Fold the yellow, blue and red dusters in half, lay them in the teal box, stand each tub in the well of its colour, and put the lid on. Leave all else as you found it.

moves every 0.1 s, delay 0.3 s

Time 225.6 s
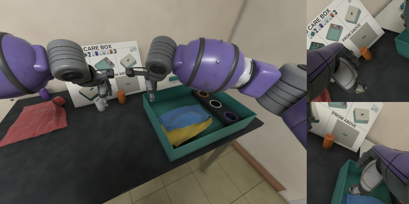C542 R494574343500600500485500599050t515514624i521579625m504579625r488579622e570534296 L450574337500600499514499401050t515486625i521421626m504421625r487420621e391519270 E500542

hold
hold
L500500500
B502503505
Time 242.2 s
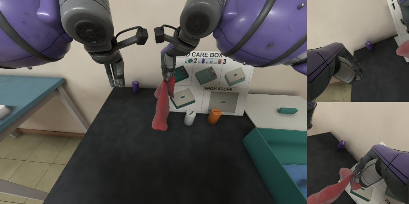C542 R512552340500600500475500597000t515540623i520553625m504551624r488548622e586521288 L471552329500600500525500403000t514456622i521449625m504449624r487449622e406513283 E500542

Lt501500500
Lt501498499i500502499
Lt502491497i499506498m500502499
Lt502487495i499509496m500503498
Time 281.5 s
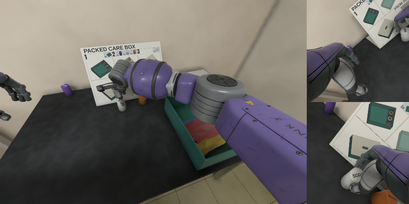C542 R457594356500600500452500588038t515517624i524570626m507571626r490540566e534541298 L400556307500600500515500401060t515491624i521416626m504416626r488415621e373533218 E500542

Ri499493498m500494498r500500497
Rt501514498i499491498m499493498r500500497
Rr500500497
Rr500500497
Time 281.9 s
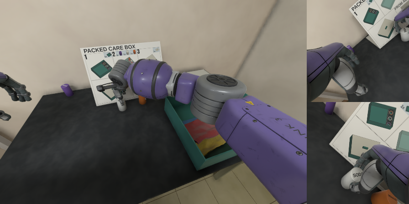C542 R457594356500600500452500588036t515520624i524571625m507571625r490540564e534541298 L400556307500600500515500401060t515491624i521416626m504416626r488415621e373533218 E500542

hold
R500498500r500501497
R500488500
R500476500e504485501
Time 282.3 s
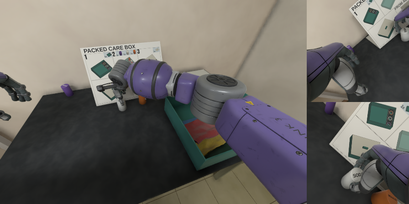C542 R457594356500600500452500588035t515520624i524570625m506571625r490540560e534541298 L400556307500600500515500401060t515491624i521416626m504416626r488415621e373533218 E500542

R501462500r500501498e504477502
R501453500e503475501
R505450499e506474501
R514453499e514475501
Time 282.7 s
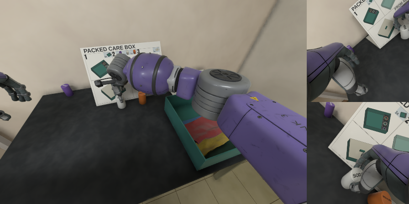C542 R457587356500600500452500588035t515520624i524570625m506570625r490541557e535538298 L400556307500600500515500401060t515491624i521416626m504416626r488415621e373533218 E500542

R531467498500501500500e532484502
R546484497500502500500e546493502
R553496496499502500500e553500499
R555499496499502500500e554502495
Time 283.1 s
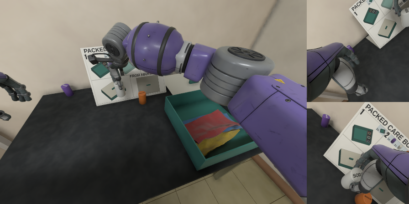C542 R460569356500600500452500588035t515520624i524570625m506570625r490542556e538528299 L400556307500600500515500401060t515491624i521416626m504416626r488415621e373533218 E500542

R554501495499502500500e551504492
R555501496499502500500e549503489
R555501496499502500500e547502486
R554499496500502500500e545502483
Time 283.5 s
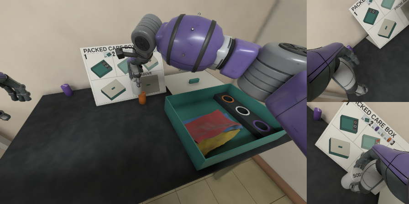C542 R483565354500600500455500589035t515520624i524570625m506570625r490542556e559526298 L400556307500600500515500401060t515491624i521416626m504416626r488415621e373533218 E500542

R554500496500502500500e542502481
R554500495500502500500
R554500496499502500500
R553500496499502499500
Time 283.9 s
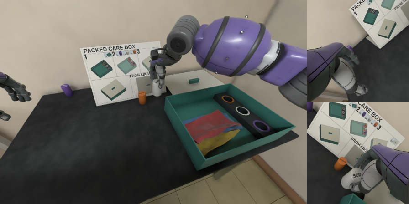C542 R506565352499600501458499591035t515520624i524570625m506570625r490542556e579527293 L400556306500600500515500401060t515491624i521416626m504416626r488415621e373533218 E500542

R553500496500502499500
R553499496500502500500e531500472
R553500496499502500500e527499473
R555500496499502500500e526500471
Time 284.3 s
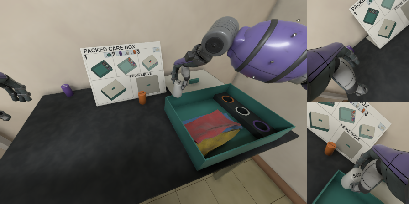C542 R530565351500600500460500592035t515520624i524570625m506570625r490542556e596529283 L400556307500600500515500401060t515491624i521416626m504416626r488415621e373533218 E500542

R555500496500502500500e523502472
R554499496500502499500e519501474
R554499496500502499500e517501474
R553500496500502500500t502515497m501494498r500501500e515501475
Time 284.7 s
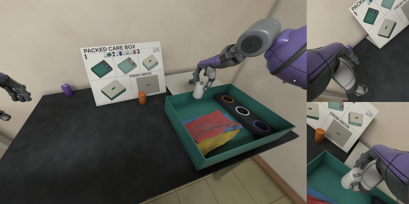C542 R553565349499600500463500593035t515520624i524570625m506570625r490542556e608530271 L400556306500600500515500401060t515491624i521416626m504416626r488415621e373533218 E500542

R553501495499503500500e513502476
R554500495e511501478
R553500496500502500500e509498481
R553501496500502500500
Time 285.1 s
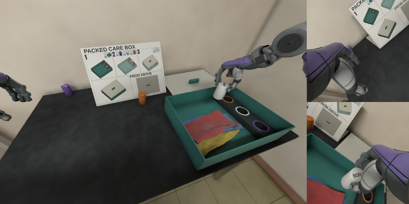C542 R576566347500600500466500594035t515520624i524570625m506570625r490543556e616530259 L400556307500600500515500401060t515491624i521416626m504416626r488415621e373533218 E500542

R552505496500502500500
R546513497500502499500
R530525498
R513533499
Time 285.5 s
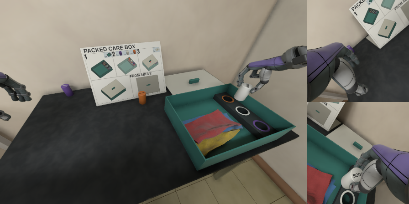C542 R599566345499600500469500595035t515520624i524570625m507570625r490543556e619530251 L400556307500600500515500401060t515491624i521416626m504416626r488415621e373533218 E500542

R503532500
R500524500
R499513500
R500504500
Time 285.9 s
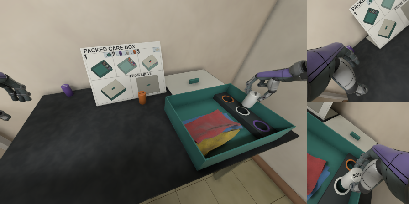C542 R610577344500600500470500595035t515520624i524570625m507570625r490543556e621533248 L400556307500600500515500401060t515491624i521416626m504416626r488415621e373533218 E500542

hold
hold
R500503499
R500506499
R501509499
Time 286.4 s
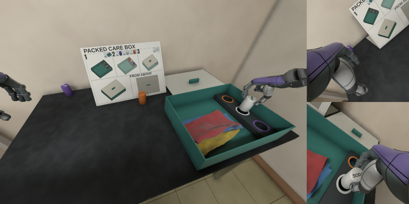C542 R610582344500600500470500595035t515520624i524570625m507570625r490543556e621534248 L400556307500600500515500401060t515491624i521416626m504416626r488415621e373533218 E500542

R500510500
R500511500t503515497i498492499m499495499
R500511500
R500511500
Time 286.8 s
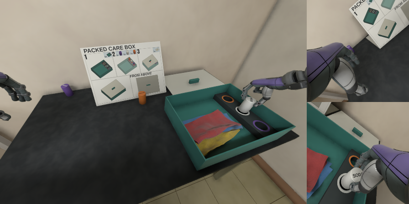C542 R610584344500600500470500595035t515520624i524570625m507570625r490543556e621535248 L400556307500600500515500401060t515491624i521416626m504416626r488415621e373533218 E500542

R500511500
R500510500
R500509500
R500505500
